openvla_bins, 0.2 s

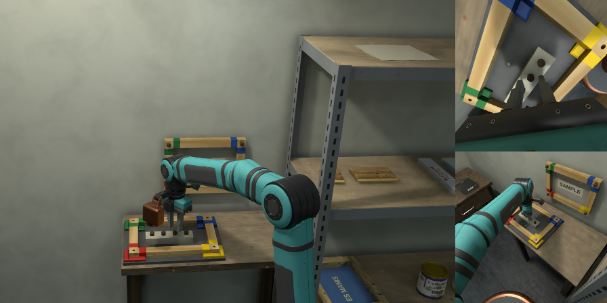R -182 259 1894, -5 91 41, 80 28 -53, 30. Base. Camera 1882, 5 -91 -40

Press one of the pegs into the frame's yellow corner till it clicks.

128 130 129 128 128 128 70 128 128 128
